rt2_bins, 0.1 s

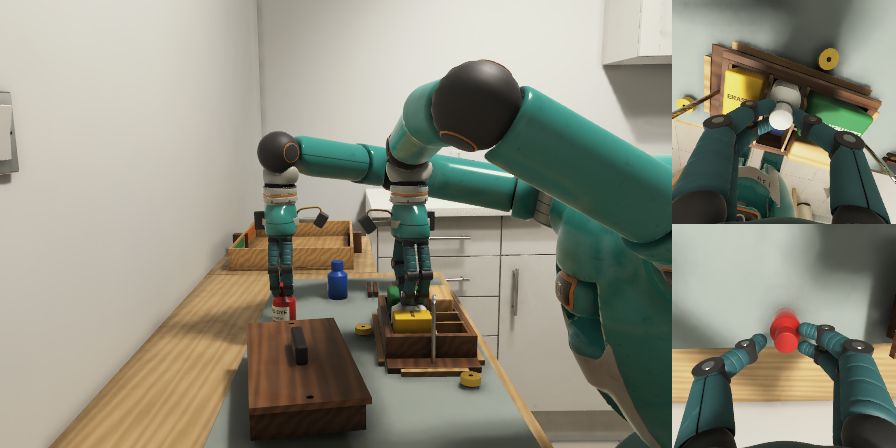R 626 -115 915, -1 0 -100, -2 100 0, 35, tips 0 -28 146, 12 24 146, -12 23 146. L 414 -22 923, 1 3 -100, 25 -97 -2, 16, tips 0 16 145, 12 -17 146, -12 -17 146. Base. Camera 512 904 1197, 2 -99 -17, -100 -1 -2

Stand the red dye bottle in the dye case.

0 128 128 128 128 128 128 197 128 129 128 128 129 128 128 128 128 128 128 128 128 128 128 253 128 128 128 128 128 128 128 128 128 128 128 128
